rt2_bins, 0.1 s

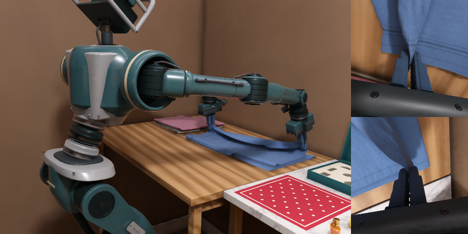R 681 -377 819, 34 -4 -94, 93 -14 34, 4. L 622 66 808, 12 -2 -99, -98 13 -12, 6. Base. Camera -562 -1023 1227, 64 73 -23, 75 -66 2

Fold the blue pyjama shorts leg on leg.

0 130 128 123 128 126 128 255 129 128 125 128 127 128 238 128 128 128
